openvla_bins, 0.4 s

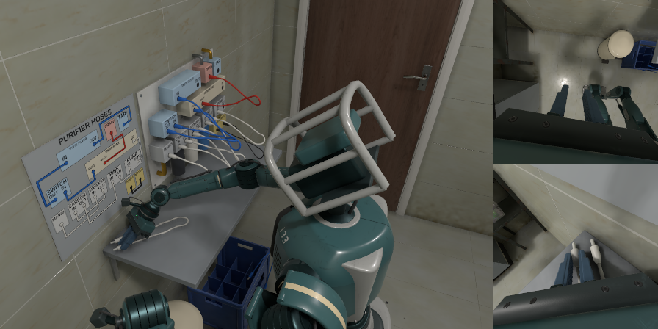R -411 266 1226, -61 79 5, -54 -46 71, 13. L -196 389 704, -18 76 63, 50 -48 72, 28. Base. Camera 1763, 1 -83 -56

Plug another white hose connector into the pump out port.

129 122 124 128 128 128 0 128 128 128 128 128 128 65 128 128 128
